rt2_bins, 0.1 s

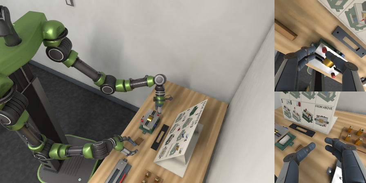R 600 -61 115, 78 24 -58, 29 -96 0, 24, tips 0 -21 146, 12 20 147, -12 20 147. L 689 255 106, 0 -1 -100, 27 -96 1, 25, tips 0 22 145, 12 -20 146, -12 -20 146. Base. Camera 744 -616 1229, -16 66 -74, 97 24 1

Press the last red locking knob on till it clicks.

0 128 128 128 128 128 128 206 128 128 128 128 128 128 128 128 128 127 129 128 126 127 128 205 128 128 128 128 128 128 128 128 128 128 128 128
